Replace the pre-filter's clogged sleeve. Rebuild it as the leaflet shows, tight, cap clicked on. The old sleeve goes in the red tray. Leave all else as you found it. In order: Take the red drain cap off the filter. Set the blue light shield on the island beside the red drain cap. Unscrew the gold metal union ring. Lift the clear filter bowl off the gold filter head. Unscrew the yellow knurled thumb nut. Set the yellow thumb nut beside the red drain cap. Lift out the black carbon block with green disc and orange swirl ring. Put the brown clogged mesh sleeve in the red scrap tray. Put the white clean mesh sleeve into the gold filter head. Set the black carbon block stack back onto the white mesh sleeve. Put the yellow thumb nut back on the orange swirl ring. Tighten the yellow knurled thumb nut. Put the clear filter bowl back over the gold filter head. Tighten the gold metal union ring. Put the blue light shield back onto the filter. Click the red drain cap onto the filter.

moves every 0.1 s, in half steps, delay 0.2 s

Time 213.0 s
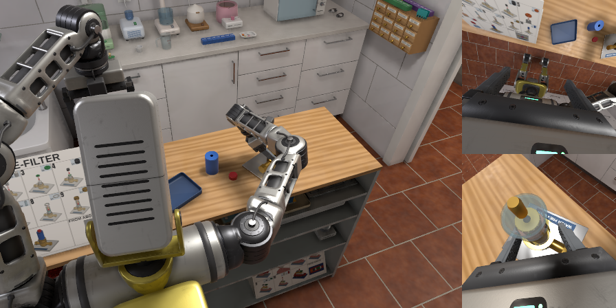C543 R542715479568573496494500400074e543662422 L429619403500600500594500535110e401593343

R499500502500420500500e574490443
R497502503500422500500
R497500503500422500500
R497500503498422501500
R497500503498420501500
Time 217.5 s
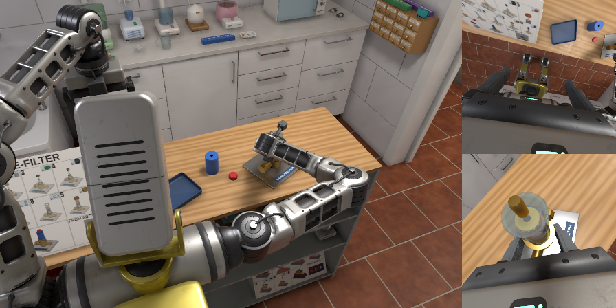C543 R541715481530573561590500456059e574662393 L429619403500600500594500535110e401593343

R503500497500580500500
R503500497500582500500
R503500495500582500500e422500558
R501500496500580500500
R501500496500576500500
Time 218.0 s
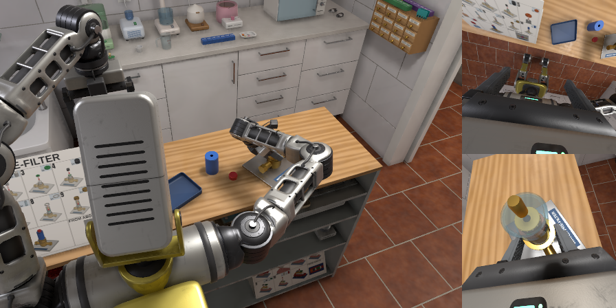C543 R542715480564573523534500406059e556660414 L429619403500600500594500535110e401593343

R501500496500568500500
R499500496500556500500
R499500498500538500500
R499500498500520500515
R500500500500498500500
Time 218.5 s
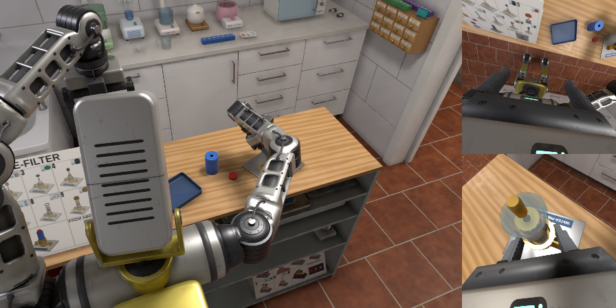C543 R542715479565573480471500404059e537663425 L429619403500600500594500535110e400592343

R501500502500476500500e527488493
R501500502500458500500
R501500502500442500500
R501500504500430500500
R501500504500424500500
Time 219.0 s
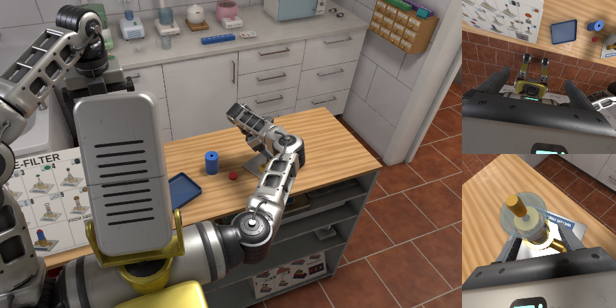C543 R542715479568573492489500401074e539662424 L429619403500600500594500535110e401592343

R499500504500422500500e572486452
R497500503500422500500
R497500503500420500500
R497500503500420500500
R497500503498422501500
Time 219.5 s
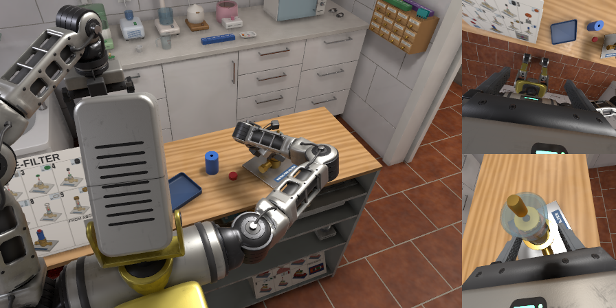C543 R541715480555573540559500419074e559659411 L429619403500600500594500535110e401593343

R497500503498422501500
R496502501500420500500
R496502499500422500500
R496500501500428500500
R496500501500434500500
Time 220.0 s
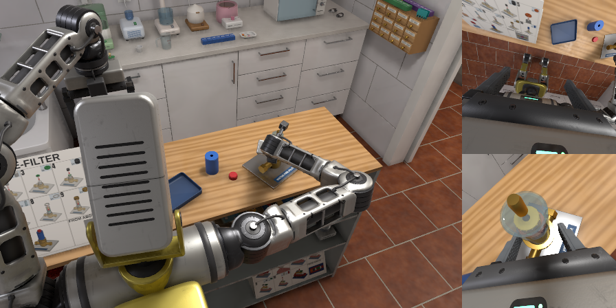C543 R541715481513573567598500482074e576663390 L429619403500600500594500535110e401593343

R496500501500438500500
R498500501500440500500
R498500499500442500500
R496500499500442500500
R496500499500440500500
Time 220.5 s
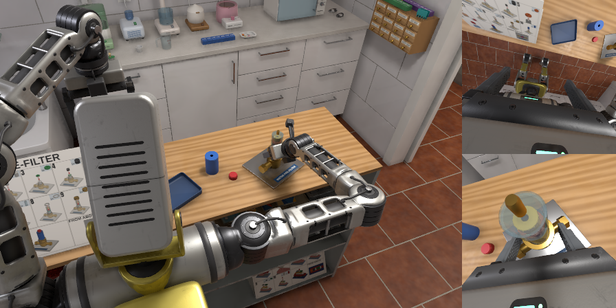C543 R540715481472574562591500541074e580664380 L429619403500600500594500535110e401593343

R495500497502436499500
R495500497502428499500
R495500497500426500500e463488570
R495498497500430500500
R497498497502442499500e450492569 Le499500498
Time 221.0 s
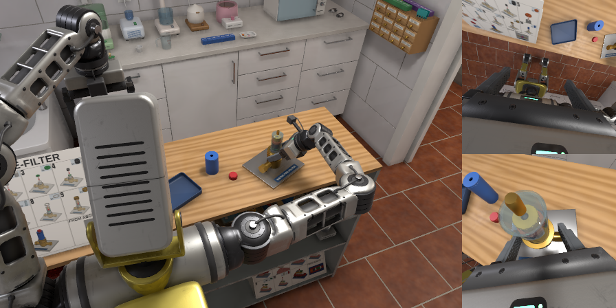C543 R539715480442573534551500586074e577663388 L430619403500600500594500535110e401593343

R499500498502460499500
R502498499500476500500
hold
R500500500
hold
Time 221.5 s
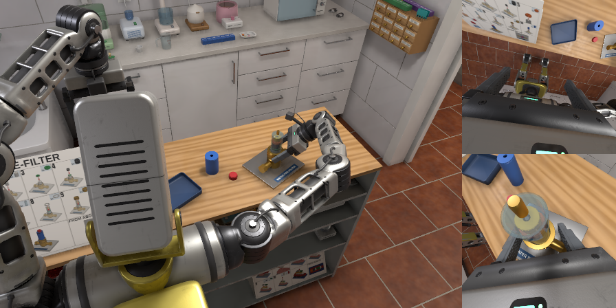C543 R539715480432573508513500599074e566662404 L429619403500600500594500535110e401592343

hold
R500500500502510499478
R501500502502522499500
R502498501500538500500
R503500503500554500500
R505500503500568500500
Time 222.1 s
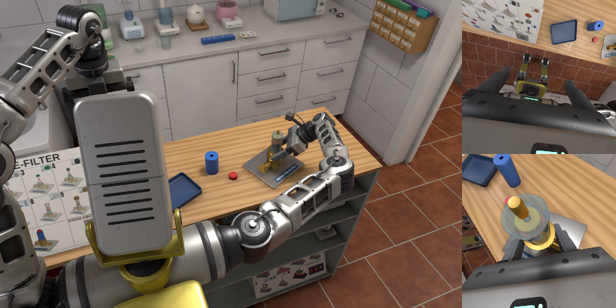C543 R539715480433573514521500598058e568661401 L429619403500600500594500535110e401592343

R505502503500576500500
R505500503500572500500
R504500501500562500500
R504500501500558500500
R504500501502558501500
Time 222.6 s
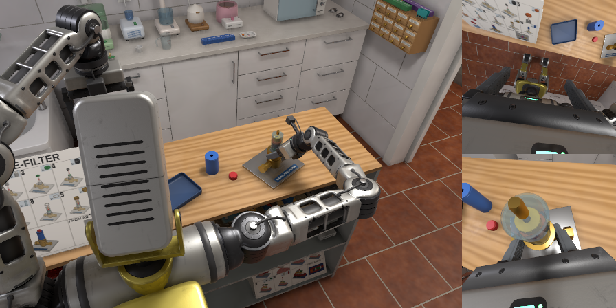C543 R539715481454574550574500568058e579663384 L429619403500600500594500535110e401592343

R504500499502556501500
R504500499500558500500
R504500499500560500500
R504500499500564500500
R504500499500570500500
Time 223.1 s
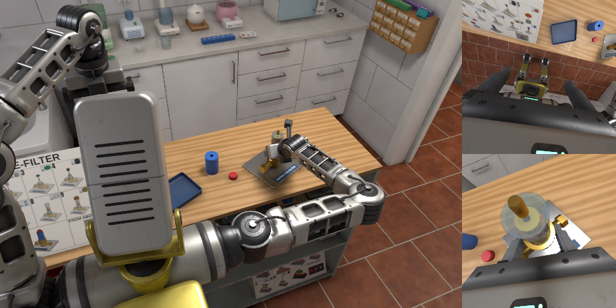C543 R540715481488573567598500518058e580663381 L429619403500600500594500535110e401592343

R504500499500576500500
R505500497500580500500e450484578 Le500502500
R503500497500580500500
R503500497500580500500
R503500497500580500500
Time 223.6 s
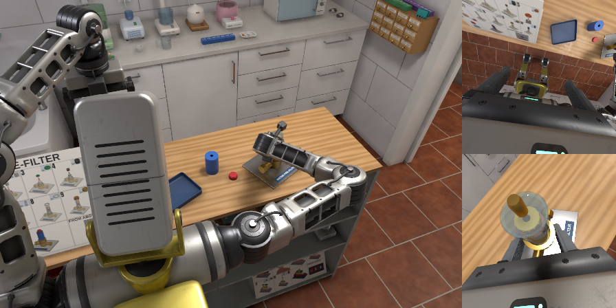C543 R541715481533573560588500452058e572661397 L429619403500600500594500535110e401593343

R503500495500580500500e426494565
R503500495500580500500
R501500496500580500500
R501498496500578500500
R499498496500570500500
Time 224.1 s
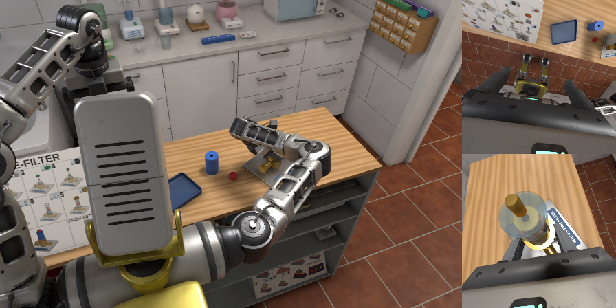C543 R542715480565573521530501405058e553659416 L429619403500600500594500535110e401593343

R499498496500560500500e436508530
R499498498500542500500
R499498498500524500516
R500498500500502500500
R498500501500480500500
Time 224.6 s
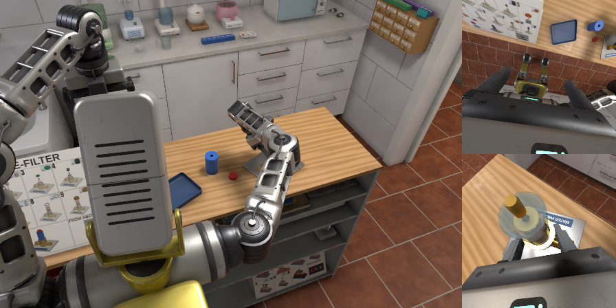C543 R542715479565573480470501405058e535663425 L429619403500600500594500535110e401592343

R501502502499460498500
R503500503499446498500
R501500504500434500500e566482468
R501500504500424500500
R499500502498420501500
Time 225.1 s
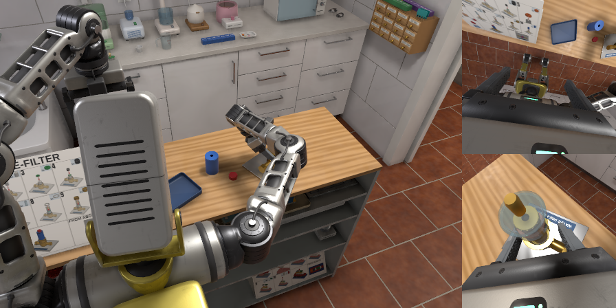C543 R542715479568573495493501400074e542661422 L429619403500600500594500535110e401592343

R497500503498420501500
R497500503500422500500
R497500503500422500500
R497502503500422500500
R497500503500422500500
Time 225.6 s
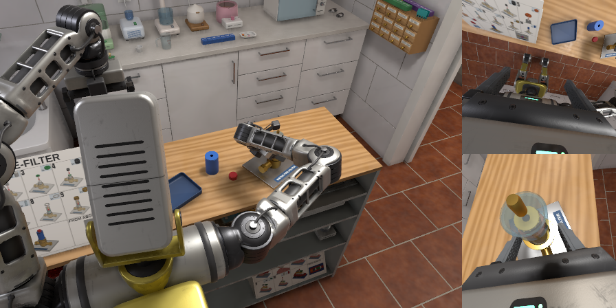C543 R541715480553573543563500422074e563660408 L429619403500600500594500535110e401593343

R496500501500420500500
R496500501500420500500
R496502501498426501500
R496502501500434500500
R496500499500438500500
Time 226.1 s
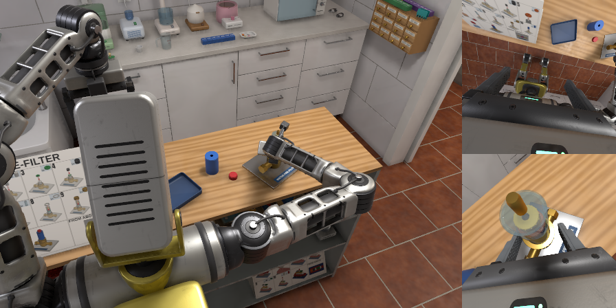C543 R540715481509573568599500486074e578663386 L429619403500600500594500535110e401593343

R498498499499442498500
R498498501501444498500
R498502499500442500500
R496502499500440500500
R495500497500438500500
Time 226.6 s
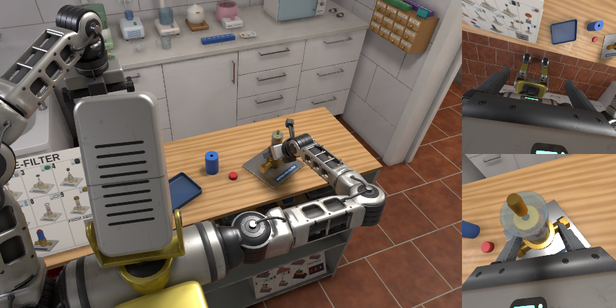C543 R540715481471573562590500543074e580664380 L429619403500600500594500535110e401593343

R495500497500432500500
R495500497500426500500e464488568 Le500500500
R495498497502428499500
R498494499502436499500
R499502496500454500500
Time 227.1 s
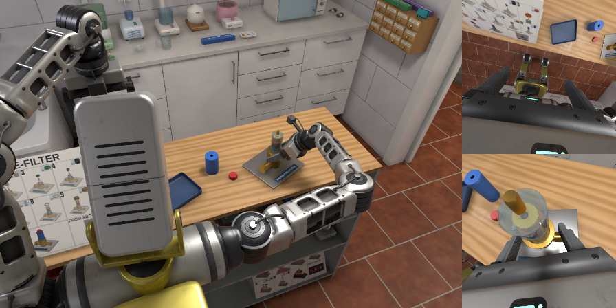C543 R539716480441574532548501587074e575662391 L430619403500600500594500535110e401593343

R499500498501472502500
R502500499500488500500
R500500500
hold
R500500500502500499500
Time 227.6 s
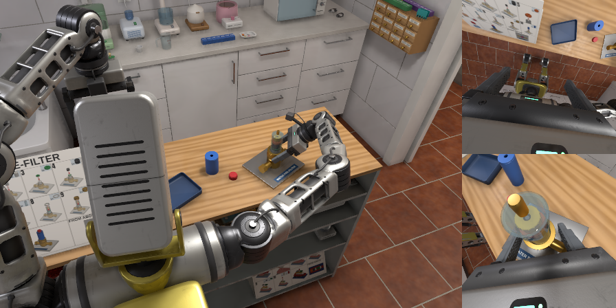C543 R539715480432573509513500599074e566662405 L429619403500600500594500535110e401593343

hold
R502500499500500500500
hold
R500500500500502500478
R501500502500510500500
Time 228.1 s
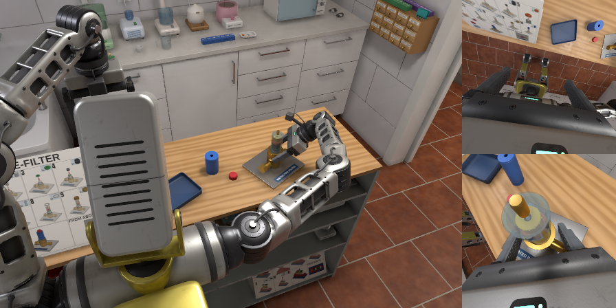C543 R539715479432573509513499599074e566662404 L429619403500600500594500535110e401593343

R501500504498520501500
R502500501498536501500
R503500503498552501500
R503502503498566501500
R505502503498576501504
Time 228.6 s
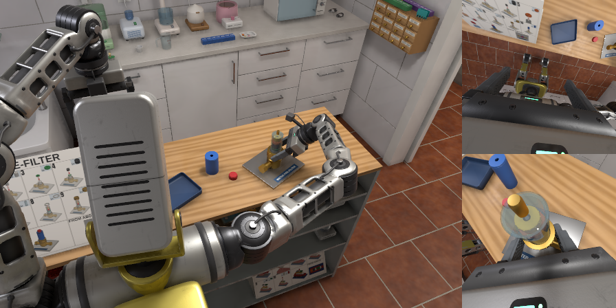C543 R539715480435573520528499596059e571662398 L429619403500600500594500535110e401593343

R505502503500572500500
R505502503500564500500
R504500501501558502500
R502500501502556501500
R502500501502556499500
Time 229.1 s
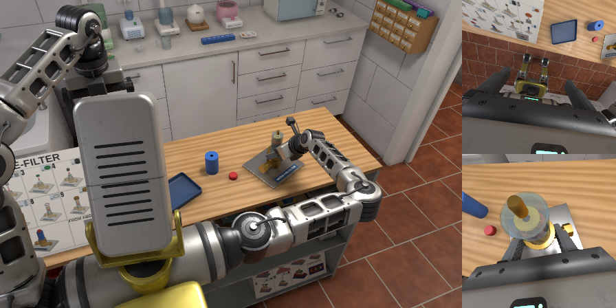C543 R539715481460574554580500560059e579664382 L429619403500600500594500535110e401593343

R504500501500558500500
R504500501500560500500
R504500501500564500500
R504500501500570500500
R504500501500576500500e464486568 Le499500498
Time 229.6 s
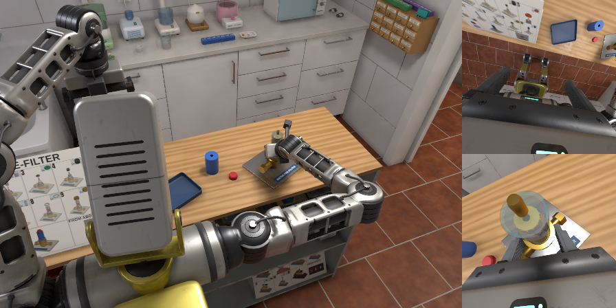C543 R540715481494574568600500508059e579663382 L429619403500600500594500535110e401593343

R506500498500580500500
R506500498500580500500
R506500498500580500500
R504500499500580500500e427488575
R503500497500580500500
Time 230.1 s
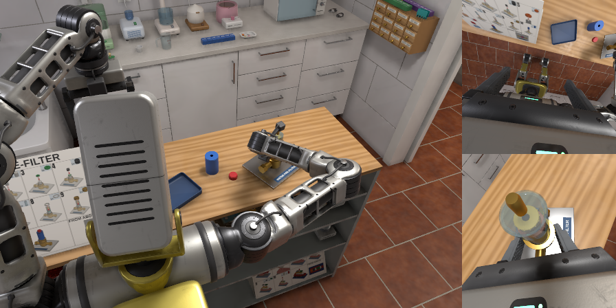C543 R541715481540573555580500441059e569660401 L429619403500600500594500535110e401593343

R503500497499580498500
R503500497499580498500e421502552
R503500497499578498500
R501500498500570500500
R501500498500560500500
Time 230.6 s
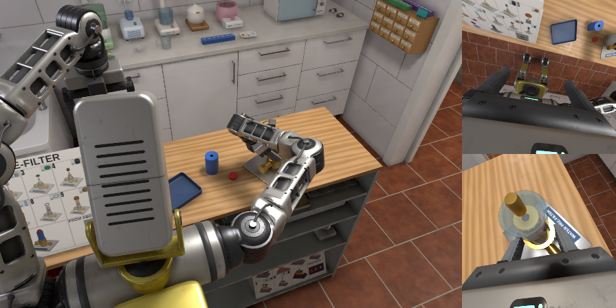C543 R542715480567573511516500401059e549659419 L429619403500600500594500535110e401593343

R501500498500544500500
R501500498498526501515
R502500499498504501500
R500500500500482500500
R501500502500462500500
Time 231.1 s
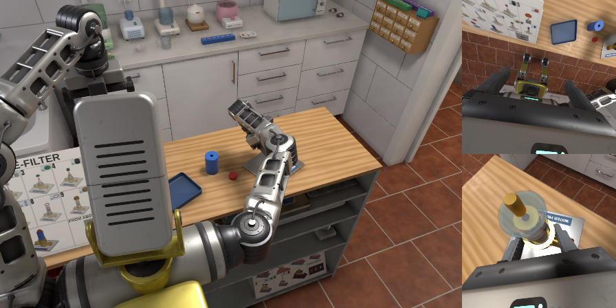C543 R541716479564573477466500406060e534663426 L429619403500600500594500535110e401593343

R501500504500446500500e553480480
R501500504500434500500
R499500502500426500500
R499500504500422500500
R499500504500420500500
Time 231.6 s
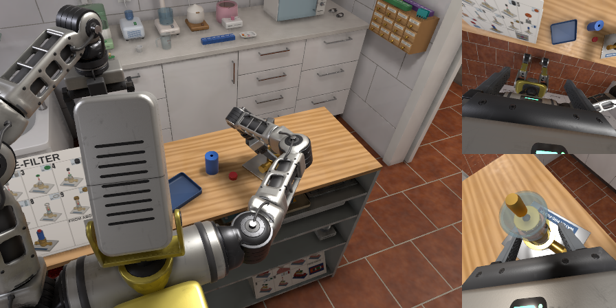C543 R542715480568573504505500400074e546659421 L429619403500600500594500535110e401593343

R499500502498420501500
R496502501498422501500
R497500503500422500500
R497500503500420500500
R496500501500420500500
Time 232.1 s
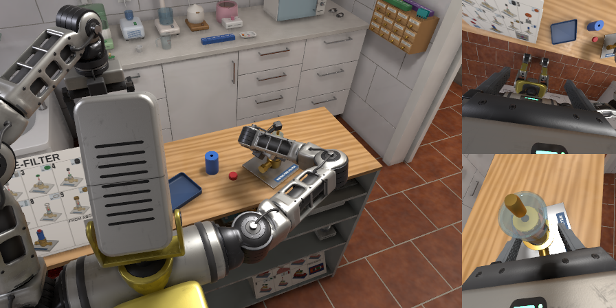C543 R541716480547573549573500431074e566660404 L429619403500600500594500535110e401593343

R496500501500422500500
R494500502500426500500
R496500501500432500500
R496500501500436500500
R498500501500440500500
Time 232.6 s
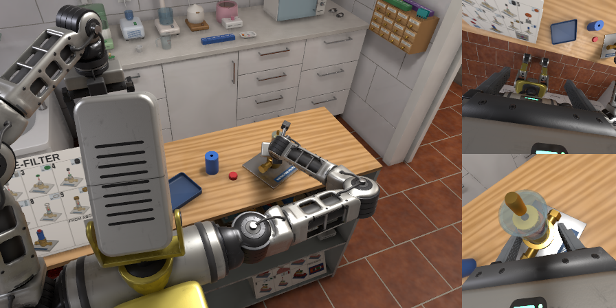C543 R540716481501573568600500498074e579663384 L429619403500600500594500535110e401593343

R498500499500442500500
R498500499500442500500
R496500499500440500500
R495502497500440500500
R495500497500432500500
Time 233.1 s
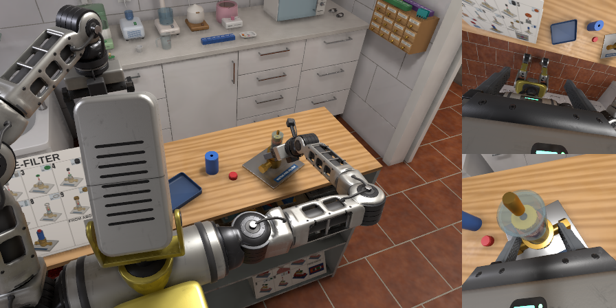C543 R540716481464573558585500553074e580664381 L429619403500600500594500535110e401593343

R495500497500424500500e465486569 Le499500498
R495498497502428499500
R498494499502438501500
R499500496500454500500
R499500498502472499500
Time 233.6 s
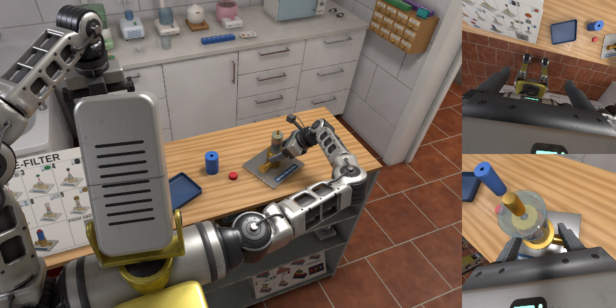C543 R539715480437573525537500593074e572661396 L429619403500600500594500535110e401593343

R500500500500486500500
R500500500
hold
hold
R502500501502508499460
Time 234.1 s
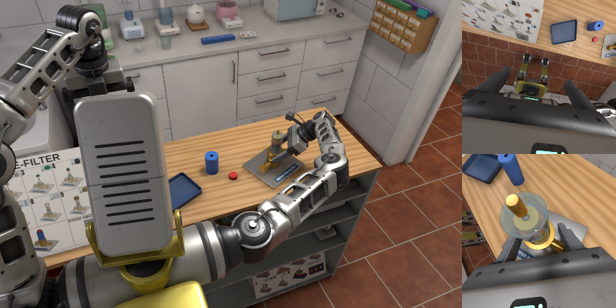C543 R539715480432573508512500599074e565662405 L429619403500600500594500535110e401593343

R502502501502518499460
R502500501500532500460
R502500501500542500490
R503502503500552500490
R503502503500558500490
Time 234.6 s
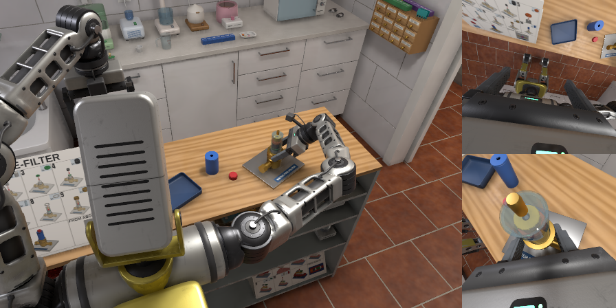C543 R539715480434573517525500597058e570661400 L429619403500600500594500535110e401593343

R503502503500562500500
R503502503500562500500
R503502503500560500500
R502502501502558499500
R502502501502556499500
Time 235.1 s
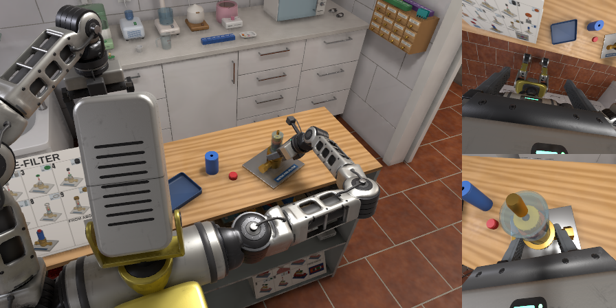C543 R539716480453574549572500569058e579663384 L429619403500600500594500535110e401593343

R502502501502554499500
R502502501500556500500
R502502501500558500500
R504500501500560500500
R504500501500560500500
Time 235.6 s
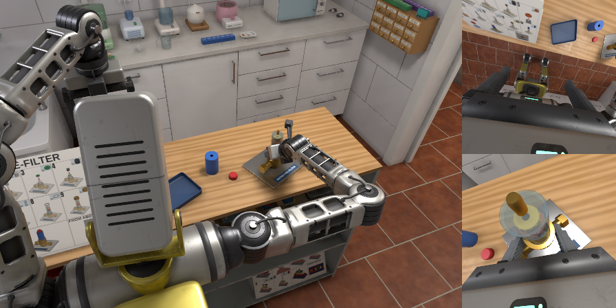C543 R540716481485573566598500522058e580664381 L429619403500600500594500535110e401593343

R504500501500562500500
R504500501500562500500e467486561 Le500500500
R504500501500562500500
R504500499498562501500
R504500499498562501500
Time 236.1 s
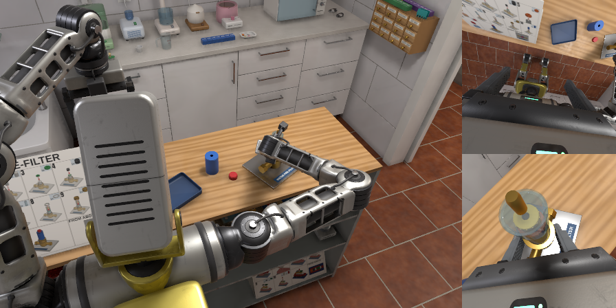C543 R541716481524573564594500465058e574662392 L429619403500600500594500535110e401593343

R504500499498562501500
R504500499500562500500
R504500499500562500500
R504500499500562500500
R503500497500562500500e441500543
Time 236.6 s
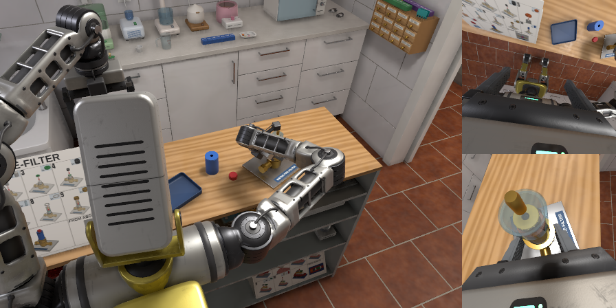C543 R541716480555573540559500419058e561659409 L429619403500600500594500535110e401593343

R503500497500564500500
R500500500500488500500
hold
hold
hold
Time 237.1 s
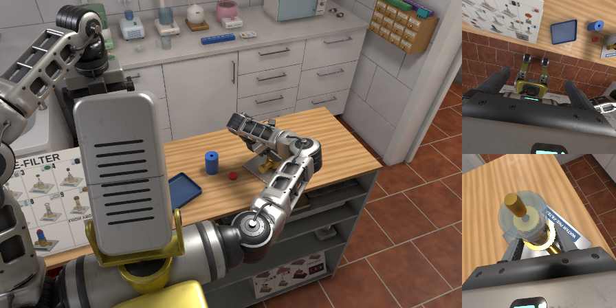C543 R542716480566573519527500404059e552660417 L429620403500600500594500535110e401592343

hold
R500500500496502501500
R500500500496508501500
R500500500496512499500
R499500498496514499500
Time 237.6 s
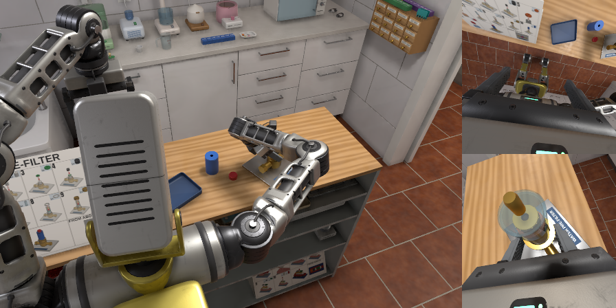C543 R541716480564573524534501406058e554660415 L429619403500600500594500535110e401592343

R499500498498512501500
hold
hold
R500500500500506500527
hold
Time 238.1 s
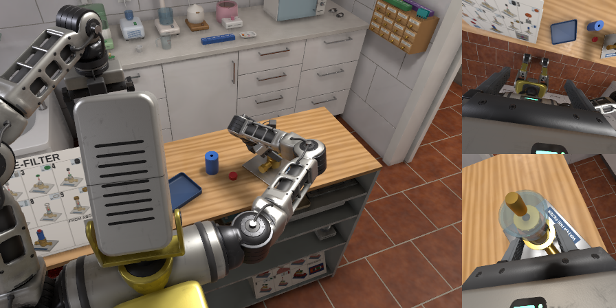C543 R542716480565573519529499404058e552660416 L429619403500600500594500535110e401592343

hold
hold
R500492500
R500478500
R500454500
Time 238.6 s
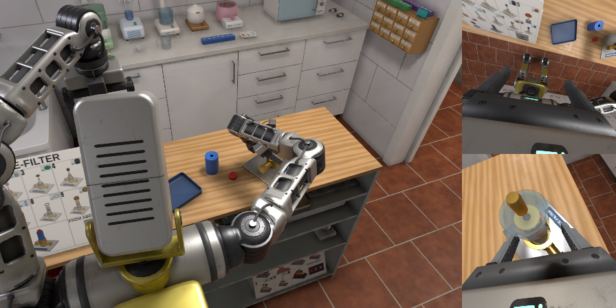C543 R542716480566573518527500404085e552660417 L429619403500600500594500535110e401592343

R500428500
R496414499499498502500
R489412499497494503500e502464493
R472422497496484509490
R447440496493472519500
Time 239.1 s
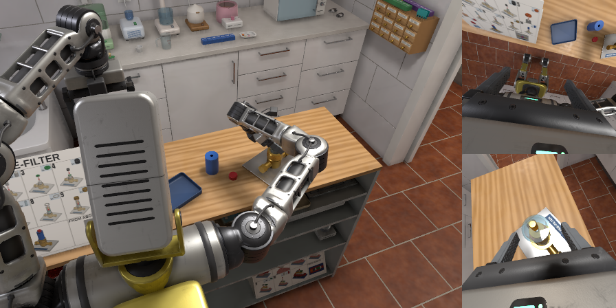C543 R541701480565574518527500404085e553656416 L429619403500600500594500535110e401592343

R425468491488462524500
R406500490483452529500
R397524488479448530500
R397532486475448530500
R396534484472448526500e479502514
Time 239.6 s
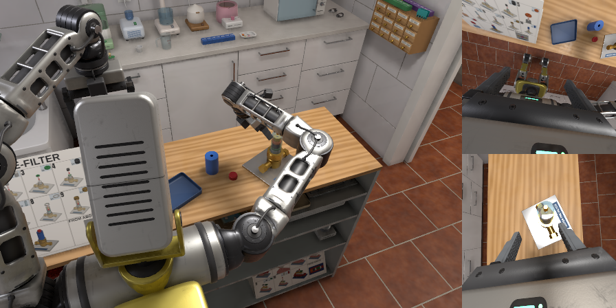C543 R525688479543586527555499416075e553650415 L429619403500600500594500535110e401593343

R399534486471448524500
R403534487470450520500
R409536485469452517500
R424536487474460511500
R444536490481470507500
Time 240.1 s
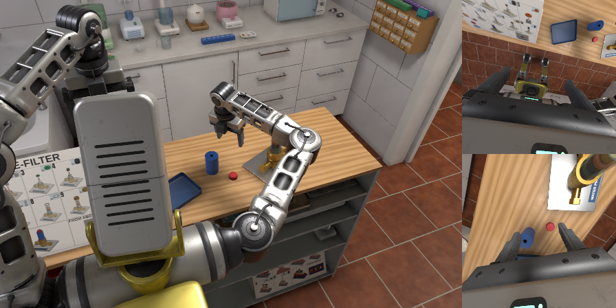C543 R496697475509598515588499453075e546652420 L429619403500600500594500535110e401593343

R465536495487480506500
R483534498492490502500
R494524500
R498512499
hold
